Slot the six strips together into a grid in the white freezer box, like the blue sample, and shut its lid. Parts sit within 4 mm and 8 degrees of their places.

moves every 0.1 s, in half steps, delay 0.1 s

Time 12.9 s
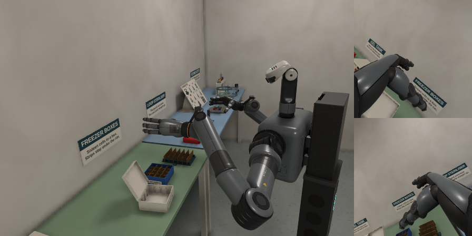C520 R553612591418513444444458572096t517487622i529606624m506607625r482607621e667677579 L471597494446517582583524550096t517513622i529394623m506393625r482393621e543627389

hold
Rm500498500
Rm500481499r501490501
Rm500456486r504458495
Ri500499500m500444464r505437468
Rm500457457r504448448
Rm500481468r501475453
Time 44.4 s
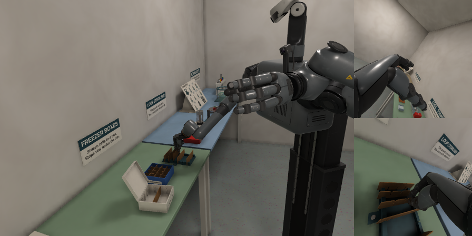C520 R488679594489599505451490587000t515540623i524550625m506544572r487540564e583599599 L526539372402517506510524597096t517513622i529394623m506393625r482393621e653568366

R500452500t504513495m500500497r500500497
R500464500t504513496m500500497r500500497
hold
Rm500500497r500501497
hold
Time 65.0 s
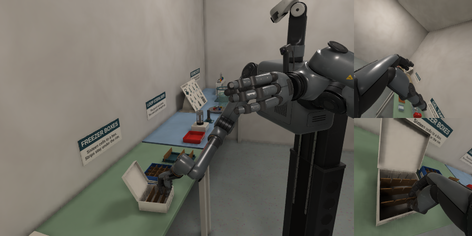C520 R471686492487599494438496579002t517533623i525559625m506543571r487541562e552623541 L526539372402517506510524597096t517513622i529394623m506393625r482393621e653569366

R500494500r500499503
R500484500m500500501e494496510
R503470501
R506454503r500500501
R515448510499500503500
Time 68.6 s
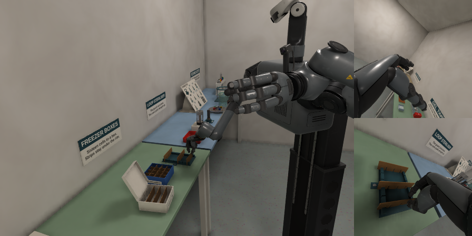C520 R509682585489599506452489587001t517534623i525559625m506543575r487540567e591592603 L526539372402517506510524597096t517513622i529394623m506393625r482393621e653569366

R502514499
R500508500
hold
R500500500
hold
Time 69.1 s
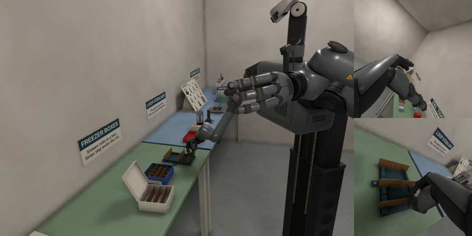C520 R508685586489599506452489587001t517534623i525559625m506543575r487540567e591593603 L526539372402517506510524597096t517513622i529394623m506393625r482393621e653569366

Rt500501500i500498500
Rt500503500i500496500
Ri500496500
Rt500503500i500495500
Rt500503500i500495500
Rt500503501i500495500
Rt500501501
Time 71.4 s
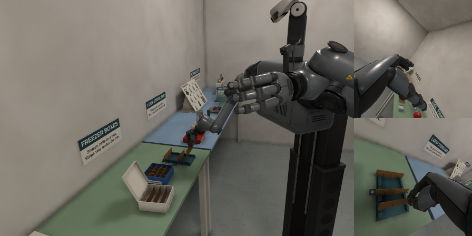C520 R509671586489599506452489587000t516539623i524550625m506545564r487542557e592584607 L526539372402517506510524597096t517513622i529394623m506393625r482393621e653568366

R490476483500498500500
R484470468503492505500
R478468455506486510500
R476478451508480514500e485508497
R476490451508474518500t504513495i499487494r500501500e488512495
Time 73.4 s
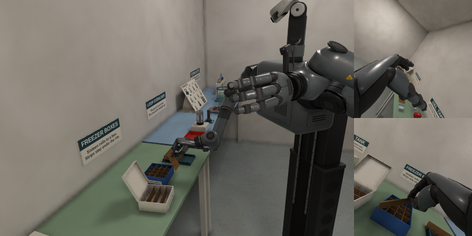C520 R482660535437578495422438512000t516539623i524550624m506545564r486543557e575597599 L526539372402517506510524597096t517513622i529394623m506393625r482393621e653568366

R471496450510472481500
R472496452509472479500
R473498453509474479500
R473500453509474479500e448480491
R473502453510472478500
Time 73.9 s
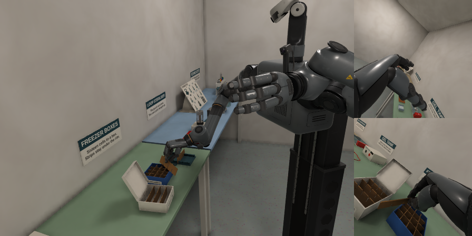C520 R475660522454588489413453488000t517539623i524550624m506545564r486543557e567594598 L526539372402517506510524597096t517513622i529394623m506393625r482393621e653568366

R473502453510472478500
R473504453509472479500
R473504453509472479500
R473506453509474479500
R473508453507474480500
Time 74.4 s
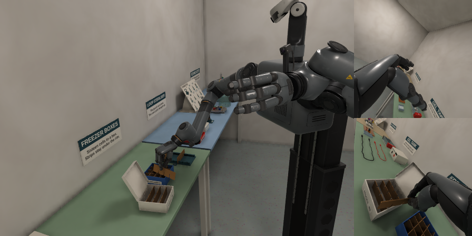C520 R468662509476596488412473461000t517539623i524550624m506545564r486543557e550588592 L526539372402517506510524597096t517513622i529394623m506393625r482393621e653568366

R473508453507472480500
R471512459505476485500
R474518467503480494500
R482524481502488496500
R488524495
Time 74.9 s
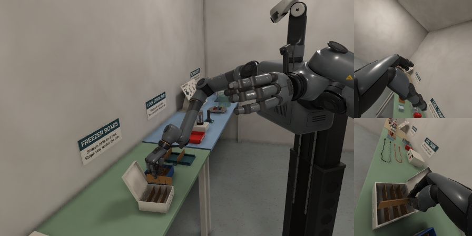C520 R461666498491599489420487441000t517539623i524550624m506545564r486543557e534581581 L525539372402517506510524597096t517513622i529394623m506393625r482393621e653568366

R494516501
R498506501498500501500
hold
hold
R500506500501498502500
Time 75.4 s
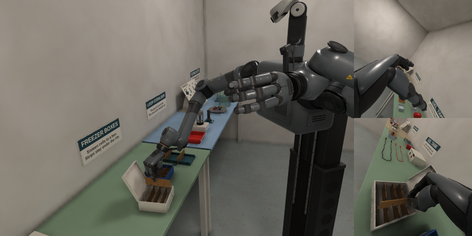C520 R460669498492599489420487441000t517539623i524550624m506545564r486543557e533583579 L526539372402517506510524597096t517513622i529394623m506393625r482393621e653569366

R498512501501496502500
R498514501499496503500
R500514500498496501500
R500512500
R498510501
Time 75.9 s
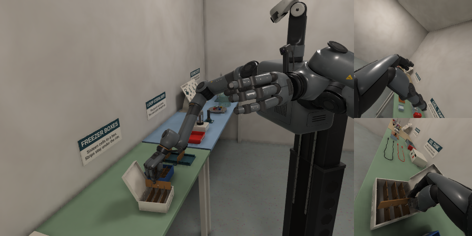C520 R459672498491599488423486438000t517539623i524550624m506545564r486543557e533585578 L526539372402517506510524597096t517513622i529394623m506393625r482393621e653569366

R502510499
R503506498
R502506499499500498500
R500508500498500497500
R498510501500500496500
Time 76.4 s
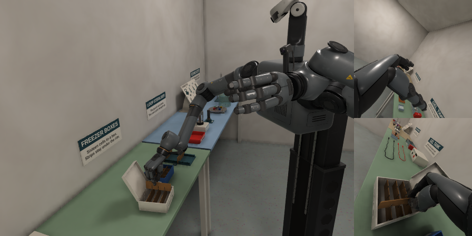C520 R460675498492599488423486438000t517539623i524550624m506545564r486543557e534587577 L526539372402517506510524597096t517513622i529394623m506393625r482393621e653569366

R497510502500500496500
R496510500500500496500
R497510502500500496500
R498508501
hold
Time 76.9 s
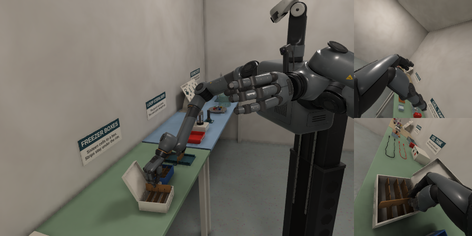C520 R459678498496599488422489438000t517539623i524550624m506545564r486543557e531586575 L526539372402517506510524597096t517513622i529394623m506393625r482393621e653569366

hold
hold
R502504499
R502510499499500498500
R500516500
R500520500
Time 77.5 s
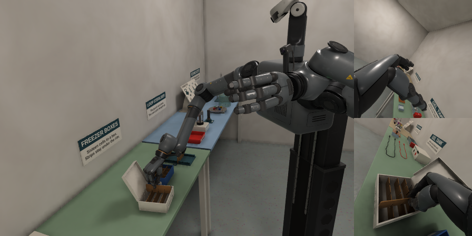C520 R459679498497599487422489438000t517539623i524550624m506545564r486543557e531587574 L526539372402517506510524597096t517513622i529394623m506393625r482393621e653569366

R500522500
R500522500
R500520500
R502514499
R500508500
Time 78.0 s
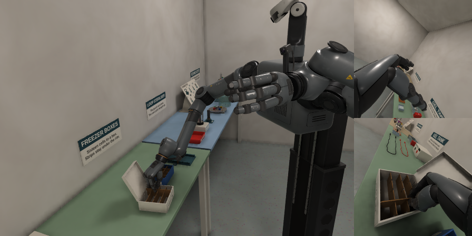C520 R459685498497599487422489438000t517539623i524550624m506545564r486543557e532591572 L526539372402517506510524597096t517513622i529394623m506393625r482393621e653569366

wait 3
Rt504511496i499491496
Rt502504499i500497499
Rt500499500i500501500
Rt500498500i500501500
Rt500498500i500501500
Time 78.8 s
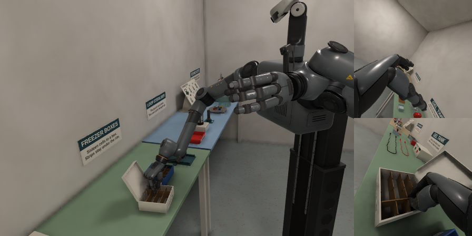C520 R459685498497599487422489438000t516538623i524551625m506545564r486543557e532592571 L526539372402517506510524597096t517513622i529394623m506393625r482393621e653569366

R500500500t500498500i500502500
Rt500496500i500504500
hold
hold
Rt501498500
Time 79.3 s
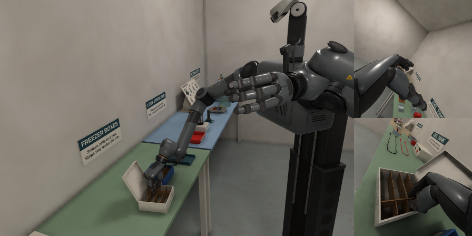C520 R459685498497599487422489438000t516534623i524555625m506545564r486543557e532592571 L526539372402517506510524597096t517513622i529394623m506393625r482393621e653569366

hold
hold
R500496500
R501484502
R503470501t500501500i500502500m500500502r500499502
R507456500i500503500m500500506r500499505
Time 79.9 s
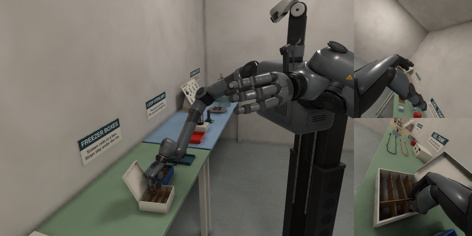C520 R459683498497599487422489438001t517533623i524556625m506545564r486543557e532590573 L526539372402517506510524597096t517513622i529394623m506393625r482393621e653569366

R514450504498502501500t500501501m500498507r500499505
R520460523499514505500i500502500m500499507r500499505e531494545
R525476543497524511500m500500505r500499505
R524490553493528516500m500501504r500499504
R522498554490528519500r500499503
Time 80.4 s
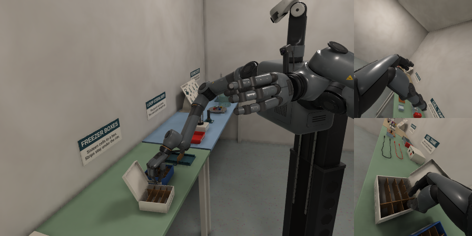C520 R463673502491599487417485446001t517533624i525559625m506543572r487541564e539588583 L525539371402517506510524597096t517513622i529394623m506393625r482393621e653569366

R521502552492528523500
R519502552492528523500
R520504551492528523500
R521504552492528523500e603560493
R522504554492528523500e603556482
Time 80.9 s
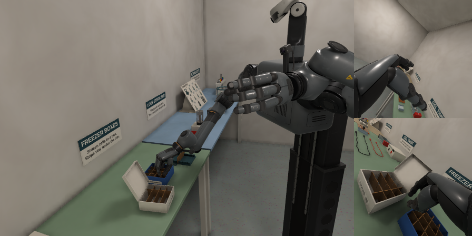C520 R468673516468593485411464471002t517533624i525559625m506544575r487540566e565606589 L526539372402517506510524597096t517513622i529394623m506393625r482393621e653569366

R521504555491528524500e604556467
R522506557491528524500
R523508556491528521500
R525510555493528520500
R523508556493528520500
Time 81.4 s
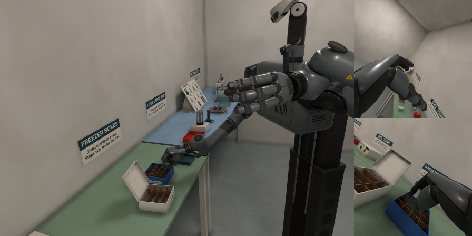C520 R474673533443582490418443499002t517534624i525559625m506544575r487540566e594619580 L526539372402517506510524597096t517513622i529394623m506393625r482393621e653568366

R523506559490528515500
R524502560489530509500
R521500560491532496500
R518498554491530484500
R517498553491528480500
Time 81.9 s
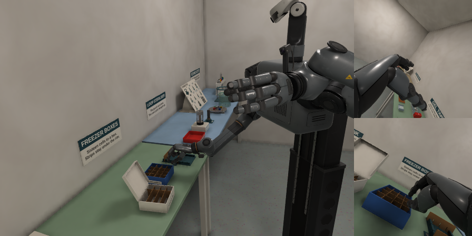C520 R479673548436577500426438524002t517533624i525559625m506544575r487540566e603620578 L526539372402517506510524597096t517513622i529394623m506393625r482393621e653568366

R516498551492526479500
R514500552491526477500
R514500552491526477500
R515500549491526477500e497498506
R515498549491528480500e493498508
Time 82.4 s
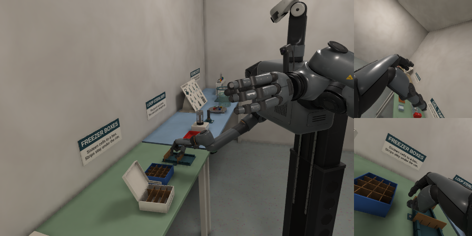C520 R485673563453588506424456548002t517533624i525559625m506544575r487540566e609621573 L526539372402517506510524597096t517513622i529394623m506393625r482393621e653568366

R515498549491528480500
R515498549491526477500
R513498550491526477500
R514500552492528479500
R514500552491528480500
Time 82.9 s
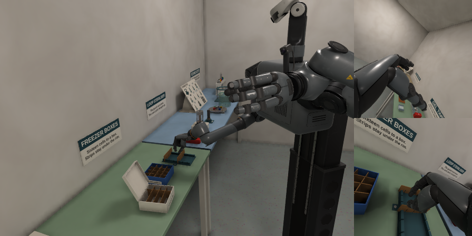C520 R490673577474596507433477570002t517533624i525559625m506544575r487540566e606621575 L526539372402517506510524597096t517513622i529394623m506393625r482393621e653569366

R516500551492528482500
R516506548496526489500
R512514541499522494500e490502499
R507524524501514497500e490502499
R501528509
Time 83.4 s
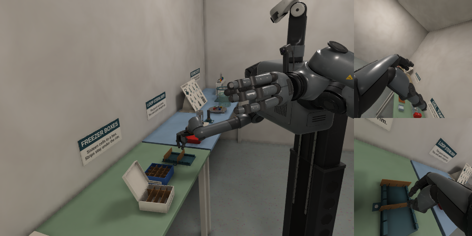C520 R494675590489599505450490586002t517533624i525559625m506544575r487540566e602622574 L526539372402517506510524597096t517513622i529394623m506393625r482393621e653569366

R501518502
R502506499500500500500
hold
R500500500
hold
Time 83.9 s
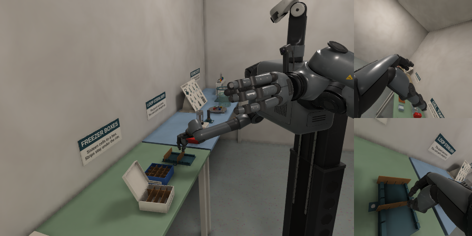C520 R495679591489599506452490587002t517533624i525559625m506544575r487540566e602623574 L526539372402517506510524597096t517513622i529394623m506393625r482393621e653569366

R500508500
R500518500497500499500
R500520500
R501518502
R500518500
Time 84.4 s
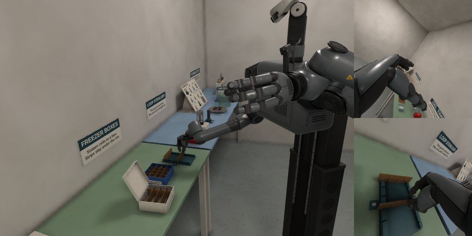C520 R495682591490599505452491587002t517533624i525559625m506544575r487540566e601623573 L526539372402517506510524597096t517513622i529394623m506393625r482393621e653569366

R500514500
R500508500
hold
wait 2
Rt500506500i500495500
hold
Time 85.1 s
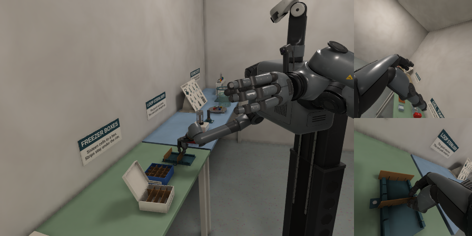C520 R495685591489599505452491587001t517534624i525559625m506544575r487540566e601624572 L526539372402517506510524597096t517513622i529394623m506393625r482393621e653569366

Rt500506500i500495500
Rt500505500i500495500
R500494500t501504499i500496499
R500480500t501509497i499491496m500500498r500500498
R501466502t502514494i499487493m500500497r500500497
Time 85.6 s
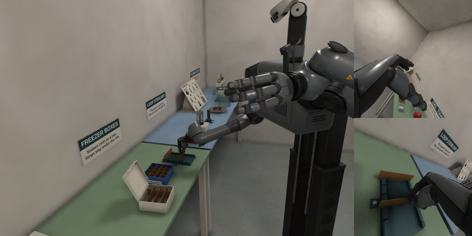C520 R495684591489599505452491587000t517540624i524554626m506544575r487540566e601624572 L526539372402517506510524597096t517513622i529394623m506393625r482393621e653569366

R501458502
R500454500t503514495i499487494m500500497r500500497e504492514
R500452500m500500497r500500497
R500464500t503513496m500500497
R500484500m500500497r500500497
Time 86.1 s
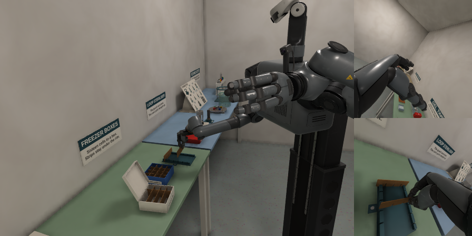C520 R495672591489599505452491587000t516542623i524553624m506544570r487540562e602622575 L526539372402517506510524597096t517513622i529394623m506393625r482393621e653569366

hold
Rt503512495i499486494m500500497r500501497
hold
R499494494m500500497r500501498
R495484484
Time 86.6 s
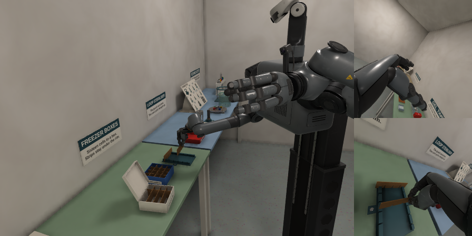C520 R495670591489599505452491587000t516542623i524552624m506544565r487541558e602622575 L526539372402517506510524597096t517513622i529394623m506393625r482393621e653569366

R489476469502494503500
R485474453505488509500m500501499r500501499
R484480445507482512500
R485488442507476517500
R486496444509474520500e520492507
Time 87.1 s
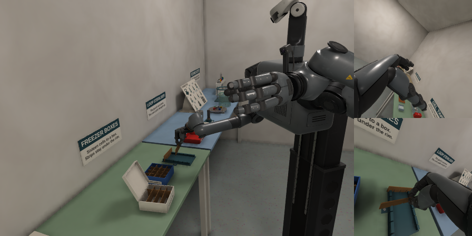C520 R491665580482598507444483581000t516542623i524552624m506545564r486542556e602623574 L526539372402517506510524597096t517513622i529394623m506393625r482393621e653569366

R485498446510472522500
R486498448508472521500
R485498446508472521500
R485498446509472523500
R485500446508474521500
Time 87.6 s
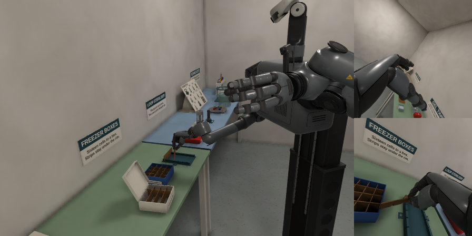C520 R486664565460591509430464561000t516542623i524552624m506545564r486542556e607621575 L526539372402517506510524597096t517513622i529394623m506393625r482393621e653569366

R485498446508474521500e500498504
R483498447509472523500e497496506
R484498449509472523500t504513495e495498503
R485496446509474523500e490500503
R483496443508472518500
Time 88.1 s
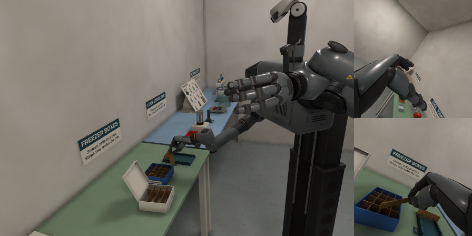C520 R481663550441581504426444538000t516542623i524552624m506545564r486542556e607621575 L526539372402517506510524597096t517513622i529394623m506393625r482393621e653568366

R480496438509470511500
R477494437509468504500
R477494437508468493500
R477494441509472483500
R477492444509474479500
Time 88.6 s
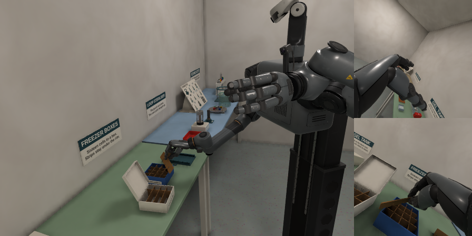C520 R475662532439579493421440512000t516542623i524552624m506545564r486542556e599621577 L526539372402517506510524597096t517513622i529394623m506393625r482393621e653569366

R478496446509472479500e424474537
R479498445509472479500
R479500448510474478500
R479502448510474478500
R479502448509474476500
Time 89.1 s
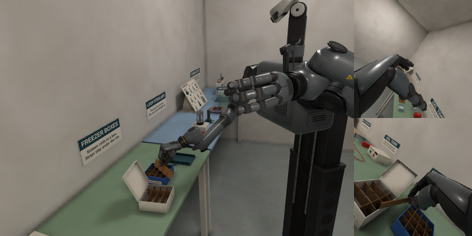C520 R468662515461591487410459482000t516542623i524552624m506545564r486542556e573612586 L526539372402517506510524597096t517513622i529394623m506393625r482393621e653569366

R479502445508472477500
R480504447509472479500
R479506448509474479500
R479506448508474477500
R480508447508472477500
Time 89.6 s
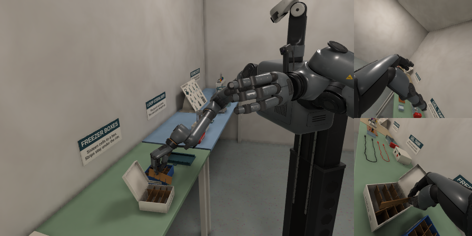C520 R464664502482598488411478459000t516542623i524552624m506545564r486542556e554603585 L526539372402517506510524597096t517513622i529394623m506393625r482393621e653569366

R480512449506474483500
R477516453505476488500
R481520467503484494500
R486524487501492497500
R493522500
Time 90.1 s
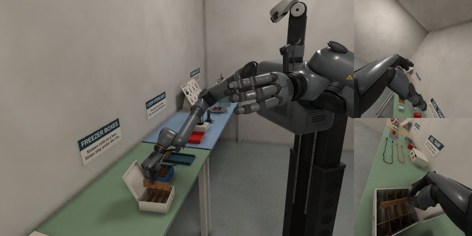C520 R458669490497600491420492440000t516542623i524552624m506545564r486542556e535595573 L525539371402517506510524597096t517513622i529394623m506393625r482393621e653569366

R497510502498500501500t505513495
R500502500
hold
hold
R502506499
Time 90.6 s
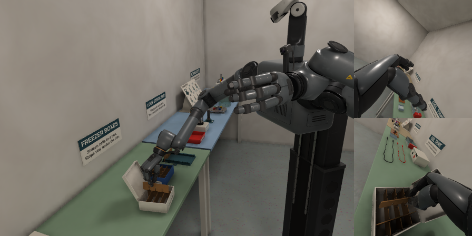C520 R458671490496599490420491440000t517541623i524552624m506545564r486542556e536596573 L526539372402517506510524597096t517513622i529394623m506393625r482393621e653569366

R503512498500502500500
R503514501
R501512502
R503510498
R505508497499500498500
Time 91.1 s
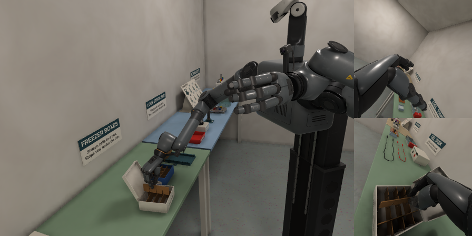C520 R458674490496599490420491441000t517541623i524552624m506545564r486542556e536597572 L526539372402517506510524597096t517513622i529394623m506393625r482393621e653569366

R502506499500500496500
R498508501500500496500
R497510502500500496500
R497510502500500496500
R497510502498500497500
